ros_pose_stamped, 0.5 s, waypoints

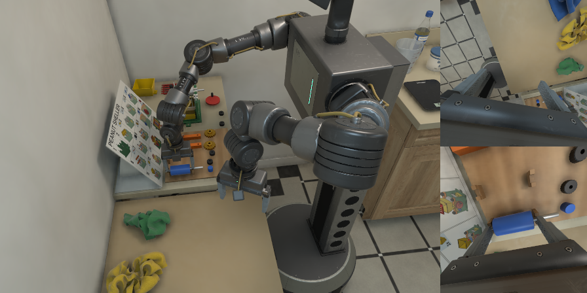R 582 -69 47, 0 0 -100, -100 6 0, 95. L 401 340 313, 1 0 -100, 84 -54 1, 110. Base. Camera 508 874 1059, -7 -71 -70, -99 16 -6
right_pose: {position: {x: 0.5816, y: -0.0692, z: 0.0470}, orientation: {x: 0.684, y: -0.730, z: 0.000, w: 0.001}}
right_gripper: {position: 0.0945}
left_pose: {position: {x: 0.4006, y: 0.3399, z: 0.3133}, orientation: {x: 0.877, y: 0.480, z: 0.002, w: 0.002}}
left_gripper: {position: 0.1100}
base: {forward: 0.0000, left: 0.0000, turn_left: 0.000}

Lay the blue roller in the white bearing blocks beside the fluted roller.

right_pose: {position: {x: 0.5817, y: -0.0690, z: 0.0467}, orientation: {x: 0.684, y: -0.729, z: 0.000, w: 0.001}}
right_gripper: {position: 0.0695}
left_pose: {position: {x: 0.4006, y: 0.3400, z: 0.3133}, orientation: {x: 0.877, y: 0.480, z: 0.002, w: 0.002}}
